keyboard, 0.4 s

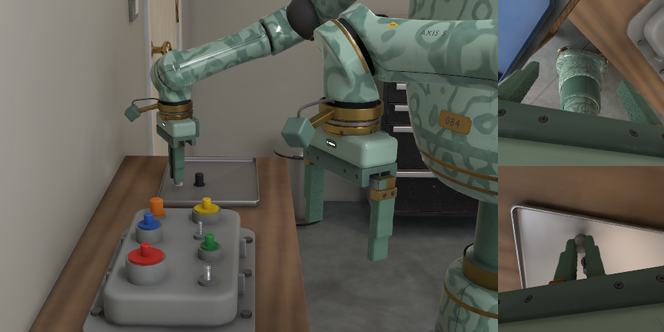R -142 489 1371, 0 100 0, -41 0 91, 12. L 113 334 753, 0 100 0, -49 0 87, 110. Base. Camera 525, 0 33 95, 100 -1 0

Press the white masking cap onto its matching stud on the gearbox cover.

R> d8 r47 s46 x12
